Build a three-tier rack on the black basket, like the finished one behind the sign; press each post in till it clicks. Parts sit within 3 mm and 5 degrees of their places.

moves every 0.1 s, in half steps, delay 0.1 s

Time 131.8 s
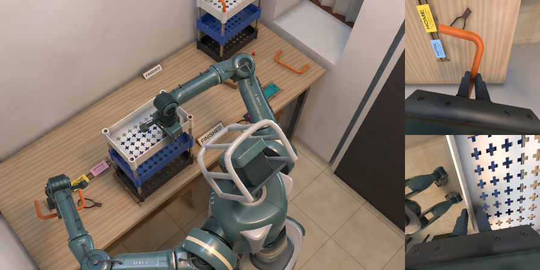C557 R469824456499600498433501575027e532773498 L373858399476597495545507411013e423809337

R503430501 L493454493503470522500
R506418506e512470482 L494454492504468521500
R517418515e523470487 L496454493507468517500
R529426522e531478496 L497452495508468516500
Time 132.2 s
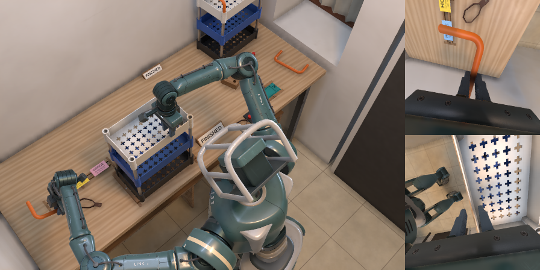C557 R471808458499600498433501574027e535767495 L372848397463593491563518424013e424805335

R530442523 L498452497511466512500
R523460521 L498452497512466511500
R512482511 L498452497514466507500
L499454496516468506500
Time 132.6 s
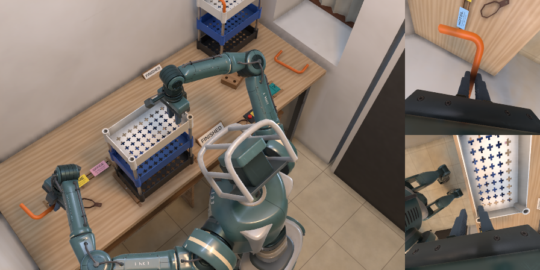C557 R476799462499600498433501574027e540766496 L371837396458590490578530445013e425801335

R500500500 L499452498519468504500
L500452500520468501500
L501452502521470498500
L502452503522470497500e506480501
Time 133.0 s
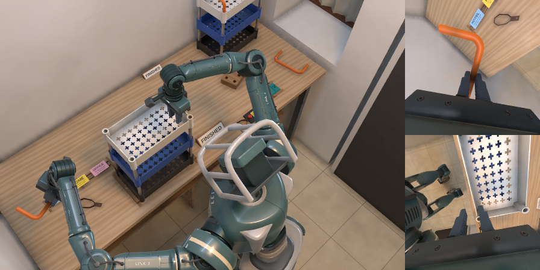C557 R476799462499600498433501574027e540766496 L371827396459591493588537470013e425798335

L503452505524472496500e506478501
L503452508526474495500
L505452511526476492500
L506452513527476489500
